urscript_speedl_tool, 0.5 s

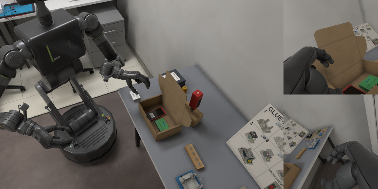R -312 812 464, 79 48 39, 44 1 -90, 40, tips 15 19 124, 24 74 125, 6 74 125, -10 40 66, -21 39 60. L 6 870 777, 58 71 -40, -79 61 -6, 60, tips 15 -9 124, 23 -84 125, 6 -84 125, -10 -40 66, -21 -39 59. Base. Camera 1033, 0 76 65, 100 -1 0

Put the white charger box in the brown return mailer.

speedl(in_tool([0.000, 0.000, 0.000, 0.00, 0.00, 0.00]), a=5) # right
rq_move(148) # right
set_thumb([0.000, 0.000, 0.000]) # right
set_index([0.000, 0.000, 0.000]) # right
set_middle([0.000, 0.000, 0.000]) # right
set_ring([0.000, 0.000, 0.000]) # right
set_little([0.000, 0.000, 0.000]) # right
speedl(in_tool([0.000, 0.000, 0.000, 0.00, 0.00, 0.00]), a=5) # left
rq_move(96) # left
set_thumb([0.000, 0.000, 0.000]) # left
set_index([0.000, 0.000, 0.000]) # left
set_middle([0.000, 0.000, 0.000]) # left
set_ring([0.000, 0.000, 0.000]) # left
set_little([0.000, 0.000, 0.000]) # left
set_base([0.133, -0.244, 0.640])
